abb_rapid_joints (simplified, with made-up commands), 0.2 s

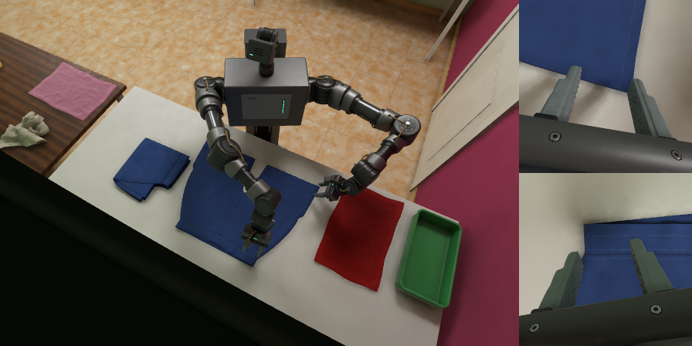R joints 101 -10 -122 47 -70 3 -10, 722 -71 70, 42 -22 -88, -36 -93 6, 51. L joints 102 51 -112 108 -57 34 -146, 444 246 54, -27 -51 -82, -89 46 0, 50. Torso joints 625. Base. Camera 973 -54 1272, -45 2 -89, 2 100 1
T_ROB_R: MoveAbsJ [101.5,-10.4,-121.5,47.5,-70.4,2.6,-9.8], v10, fine, tool0;
T_ROB_R: g_MoveTo 51.0;
T_ROB_L: MoveAbsJ [101.8,51.3,-111.6,107.9,-57.0,33.6,-145.5], v10, fine, tool0;
T_ROB_L: g_MoveTo 50.0;
Set_torso [624.5];
Set_base [0.0,0.0,0.0];

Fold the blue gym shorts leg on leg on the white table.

T_ROB_R: MoveAbsJ [99.8,-11.6,-122.3,43.7,-69.9,3.1,-9.7], v80, fine, tool0;
T_ROB_L: MoveAbsJ [100.8,51.5,-111.5,108.9,-56.2,32.3,-145.0], v50, fine, tool0;
T_ROB_L: g_MoveTo 46.0;
